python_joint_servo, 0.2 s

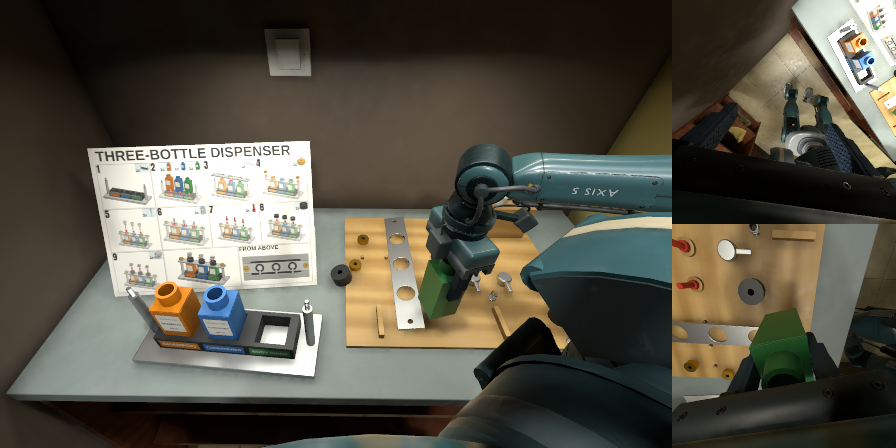R joints 86 101 -99 134 -98 81 -36, 267 -392 129, 0 0 -100, -94 35 0, 50. L joints -10 140 49 90 -36 110 -141, 331 253 542, 0 0 -100, 0 -100 0, 110. Torso joints 464. Base. Head -35 41. Camera 98 -48 550, 61 -43 -66, -58 -82 0
right.servo_j([1.508, 1.769, -1.727, 2.336, -1.714, 1.405, -0.636])
right.gripper.move(0.050)
left.servo_j([-0.182, 2.448, 0.852, 1.579, -0.627, 1.926, -2.469])
left.gripper.move(0.110)
torso.move(0.464)
base.move(0.000, 0.000, 0.000)
head.move(-0.614, 0.721)

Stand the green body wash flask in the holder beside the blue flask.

right.servo_j([1.533, 1.638, -1.644, 2.295, -1.643, 1.485, -0.902])
right.gripper.move(0.045)
left.servo_j([-0.182, 2.447, 0.852, 1.579, -0.627, 1.926, -2.469])
head.move(-0.611, 0.720)
